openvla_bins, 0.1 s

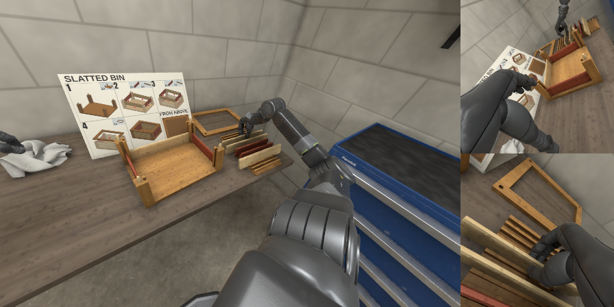R 68 -86 764, -13 75 65, -55 -60 58, 7, tips 15 35 125, 23 57 125, 6 57 126, -10 40 66, -21 39 60. L -454 31 277, 8 53 84, -57 72 -40, 96, tips 15 12 123, 21 -106 124, 4 -106 125, -13 -107 122, -28 -104 102. Base. Head -54 36. Camera 475, 13 -75 -65

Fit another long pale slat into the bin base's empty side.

128 128 128 128 128 128 9 128 129 128 128 128 128 128 126 128 128 128 128 128 128 128 128 128 128 128 128 128 255 128 128 128 128 128 128 128 128 128 128 128 128 128 128 128 128 128 128 128 128
